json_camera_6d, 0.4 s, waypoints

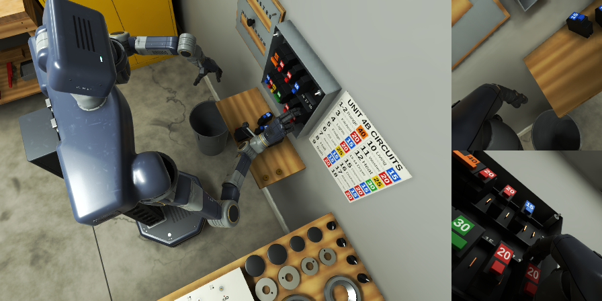R 275 -130 1000, 91 -38 18, 3 -38 -92, 68, tips 13 7 124, 24 90 126, 6 90 125, -10 43 56, -22 42 51. L -85 -322 1177, -22 46 86, -88 28 -37, 96, tips 15 12 123, 23 -104 125, 6 -106 125, -10 -40 66, -22 -39 59. Base. Camera 1989, 3 -39 -92
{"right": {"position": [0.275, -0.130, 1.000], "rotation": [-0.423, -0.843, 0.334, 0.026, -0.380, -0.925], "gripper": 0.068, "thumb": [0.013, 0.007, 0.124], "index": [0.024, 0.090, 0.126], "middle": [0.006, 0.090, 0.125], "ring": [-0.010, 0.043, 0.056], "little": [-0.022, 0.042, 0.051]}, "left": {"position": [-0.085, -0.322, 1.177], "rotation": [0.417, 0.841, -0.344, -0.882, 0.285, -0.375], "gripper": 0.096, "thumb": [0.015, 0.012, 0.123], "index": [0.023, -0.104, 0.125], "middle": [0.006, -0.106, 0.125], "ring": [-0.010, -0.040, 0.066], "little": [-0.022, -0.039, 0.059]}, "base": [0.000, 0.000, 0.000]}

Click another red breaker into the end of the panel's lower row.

{"right": {"position": [0.288, -0.132, 1.000], "rotation": [-0.418, -0.844, 0.336, 0.030, -0.383, -0.923], "gripper": 0.053, "thumb": [0.022, 0.072, 0.095], "index": [0.022, 0.054, 0.120], "middle": [0.005, 0.057, 0.116], "ring": [-0.010, 0.043, 0.056], "little": [-0.022, 0.042, 0.051]}, "left": {"position": [-0.084, -0.323, 1.178], "rotation": [0.417, 0.841, -0.344, -0.882, 0.283, -0.377], "gripper": 0.096, "thumb": [0.015, 0.012, 0.123], "index": [0.023, -0.106, 0.125], "middle": [0.006, -0.107, 0.125], "ring": [-0.010, -0.040, 0.066], "little": [-0.021, -0.039, 0.059]}, "base": [0.000, 0.000, 0.000]}
